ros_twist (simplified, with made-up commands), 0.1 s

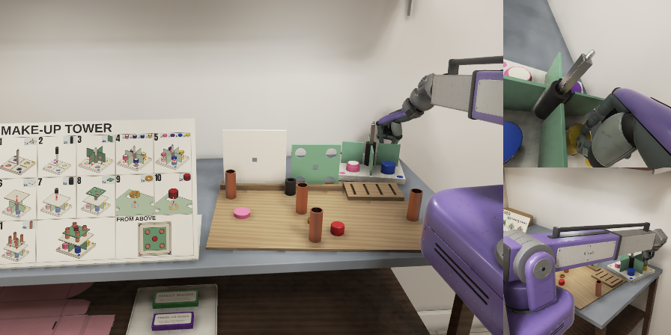R 819 -68 60, 1 0 -100, 80 60 0, 0, tips 16 39 120, 16 58 121, 6 36 86, -9 31 78, -18 32 70. Base. Camera -376 524 538, 91 -13 -39, -14 -99 -1

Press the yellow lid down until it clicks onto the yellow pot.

twist: {linear: {x: -0.005, y: 0.004, z: -0.018}, angular: {x: 0.00, y: 0.00, z: 0.00}}
gripper: {position: 0.000}
thumb: {thumb_x: 0.000, thumb_y: 0.047, thumb_z: -0.018}
index: {index_x: -0.004, index_y: 0.014, index_z: 0.002}
middle: {middle_x: 0.000, middle_y: 0.000, middle_z: 0.000}
ring: {ring_x: 0.000, ring_y: 0.000, ring_z: 0.000}
little: {little_x: 0.000, little_y: 0.000, little_z: 0.000}
cmd_vel: {linear: {x: 0.000, y: 0.000}, angular: {z: 0.00}}
